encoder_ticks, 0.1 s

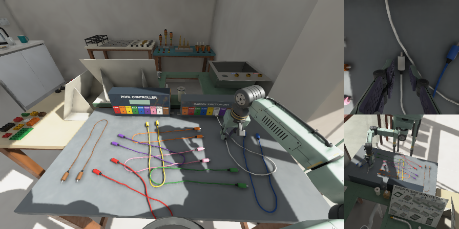R joints 85 93 -80 106 91 -89 25, 683 -256 38, 19 -1 -98, -6 -100 0, 27. Torso joints 596. Base. Camera 242 2 516, 77 2 -63, 2 -100 0
3013,3106,1141,3257,3084,1036,2335,27,596,0,0,2048

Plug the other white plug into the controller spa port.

3016,3104,1120,3262,3076,1056,2336,27,595,0,0,2048
